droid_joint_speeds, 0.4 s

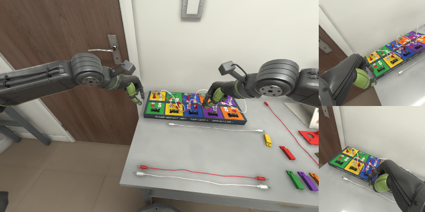R joints 113 57 -100 120 78 -58 76, 471 -137 155, -1 37 -93, 100 2 0, 0, tips 14 41 123, 18 52 126, 6 44 68, -10 41 60, -22 40 55. L joints 103 56 -89 120 74 -61 70, 477 122 159, 3 -34 -94, -99 13 -7, 10, tips 15 -28 124, 15 -65 125, 7 -43 75, -10 -40 66, -22 -39 59. Torso joints 239. Base. Head 6 42. Camera 105 8 465, 74 7 -67, 10 -100 0

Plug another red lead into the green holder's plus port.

[-0.01, -0.08, 0.02, 0.02, -0.09, -0.05, 0.17, 1.00, 0.000, 0.000, 0.000, 0.000, 0.000, 0.000, 0.000, 0.000, 0.000, 0.000, 0.000, 0.000, 0.000, 0.000, 0.000, 0.03, 0.01, 0.03, 0.07, 0.02, -0.17, 0.35, 0.89, 0.000, 0.000, 0.000, 0.000, 0.000, 0.000, 0.000, 0.000, 0.000, 0.000, 0.000, 0.000, 0.000, 0.000, 0.000, -0.001, 0.000, 0.000, 0.000, 0.00, 0.00]
